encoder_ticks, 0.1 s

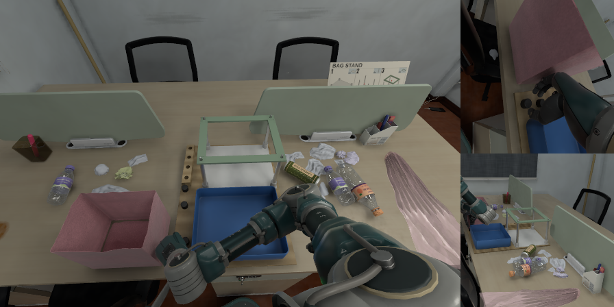R joints 38 27 -94 123 -2 -87 65, 329 53 811, 9 -15 -99, 88 47 1, 34, tips 15 23 124, 24 71 125, 7 71 125, -10 40 66, -21 39 60. Torso joints 751. Base. Head -24 49. Camera 124 -34 1469, 60 -27 -76, -41 -91 0
2479,2350,980,3448,2027,1058,2787,34,15,23,124,24,71,125,7,71,125,-10,40,66,-21,39,60,751,0,0,2048,1775,2605

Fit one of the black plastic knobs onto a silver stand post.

2466,2351,974,3414,2010,1092,2793,34,15,23,125,24,72,125,6,72,125,-10,41,66,-22,39,60,751,0,0,2048,1775,2605
